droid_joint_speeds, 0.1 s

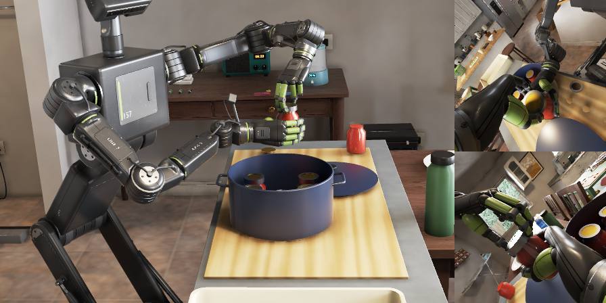R joints 49 -2 -75 93 -24 -42 151, 467 271 1029, 17 98 -7, 99 -16 6, 42, tips 14 16 123, 21 73 124, 4 72 124, -12 75 121, -27 81 109. L joints 109 57 -97 87 132 -81 -60, 466 250 1084, -1 0 -100, 0 100 0, 49, tips 22 -15 125, 22 -81 125, 5 -78 125, -10 -43 56, -22 -42 51. Torso joints 410. Base. Camera 1488 -1437 1634, -56 76 -33, 81 58 -5

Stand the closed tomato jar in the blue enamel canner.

[0.00, 0.00, 0.00, 0.00, 0.00, 0.00, 0.00, 0.71, 0.001, -0.020, 0.006, 0.000, 0.000, 0.000, 0.000, 0.000, 0.000, 0.000, -0.010, 0.002, 0.000, 0.000, 0.000, 0.00, 0.00, 0.00, 0.00, 0.00, 0.00, 0.00, 0.63, -0.014, -0.002, -0.001, 0.000, 0.000, 0.000, 0.000, 0.000, 0.000, 0.000, 0.000, 0.000, 0.000, 0.000, 0.000, 0.000, 0.000, 0.000, 0.00]
